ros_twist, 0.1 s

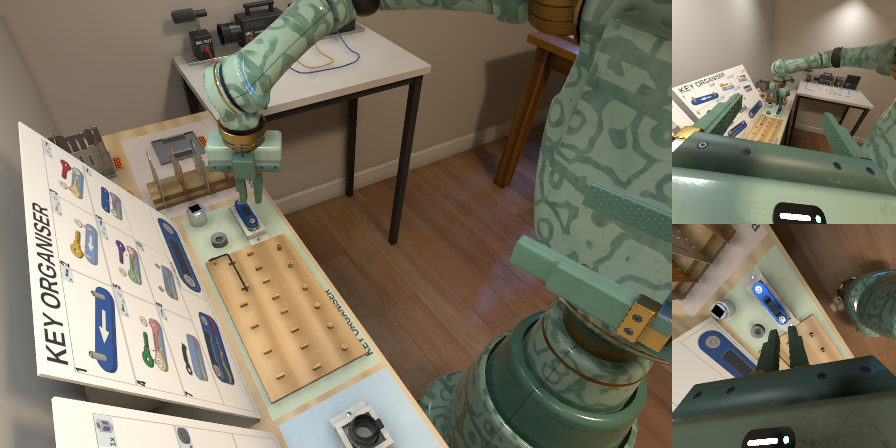R 449 -437 97, 0 -10 -99, -90 43 -4, 13. L 341 17 354, 21 -97 -7, -97 -20 -12, 110. Base. Camera 613 134 577, -37 -63 -69, -87 50 1

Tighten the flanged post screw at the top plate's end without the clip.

right_twist: {linear: {x: -0.016, y: 0.009, z: 0.034}, angular: {x: -0.36, y: 0.06, z: 0.56}}
right_gripper: {position: 0.053}
left_twist: {linear: {x: 0.000, y: 0.000, z: 0.000}, angular: {x: 0.00, y: 0.00, z: 0.00}}
left_gripper: {position: 0.110}
cmd_vel: {linear: {x: 0.000, y: 0.000}, angular: {z: 0.00}}
